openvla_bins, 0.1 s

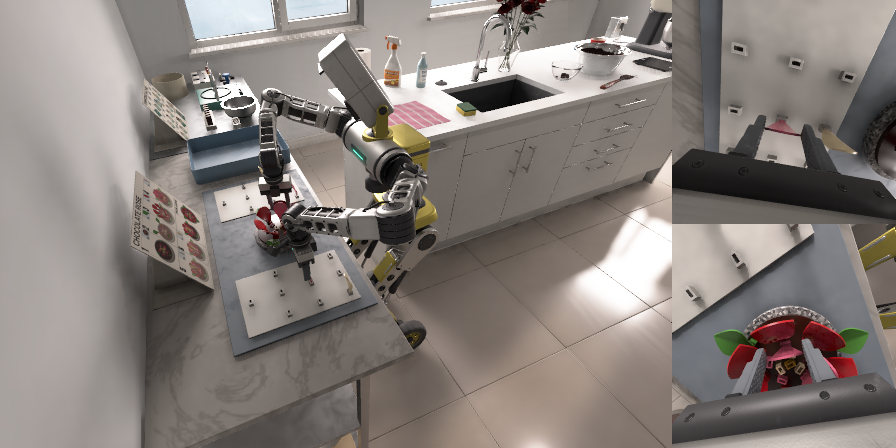R -208 -68 1322, 7 72 69, 99 -10 1, 49. L -98 142 1092, 5 76 65, -37 -59 72, 50. Base. Camera 895, -5 -76 -65

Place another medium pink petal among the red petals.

128 128 128 128 128 128 104 128 126 126 128 128 128 106 128 128 128
